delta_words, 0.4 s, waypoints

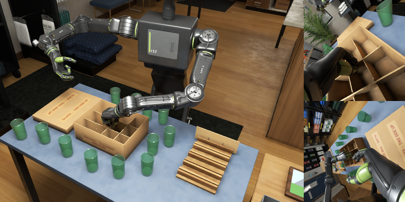R -375 687 1174, 94 0 -34, -19 82 -54, 64, tips 15 7 125, 24 86 125, 6 86 125, -10 40 66, -22 39 59. L -169 903 1006, -8 100 2, 84 8 -54, 0, tips 15 -41 125, 23 -54 125, 6 -53 125, -10 -43 56, -22 -42 51. Base. Camera 981, 2 60 80, 100 -3 0

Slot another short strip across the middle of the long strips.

R right 0 tipaway 0 open 1t500500500i500500500m500500500r500500500l500500500 L right 0 open 6t500505500i500495500m500496500r500500500l501501501 B500500500
